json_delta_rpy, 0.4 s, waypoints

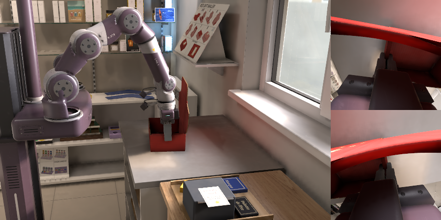R 443 -107 63, 5 0 -100, -12 -99 0, 8. L 464 92 63, 5 -1 -100, -12 -99 0, 9. Base. Camera 178 -1361 598, 19 93 -31, 98 -20 1

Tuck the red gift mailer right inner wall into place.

{"right": {"position": {"x": -1.3, "y": -2.3, "z": -14.5}, "rotation": {"roll": 0.0, "pitch": 0.7, "yaw": -0.5}, "grip": 0.07}, "left": {"position": {"x": -1.4, "y": 0.7, "z": -3.1}, "rotation": {"roll": 0.2, "pitch": 0.5, "yaw": -0.2}, "grip": 0.00}, "base": {"forward": 0.0, "left": -0.1, "turn_left": 0.0}}
